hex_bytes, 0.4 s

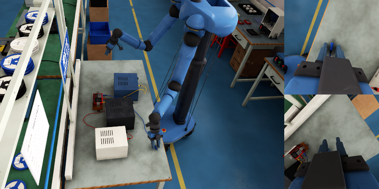R -196 1083 1628, -37 92 13, 35 0 94, 30. L 217 1336 891, 15 92 -36, -92 0 -38, 30. Base. Camera 1352, 6 69 72, 100 -9 0

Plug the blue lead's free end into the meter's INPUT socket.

800800800800800800AD5800800800800800800FF0800800800
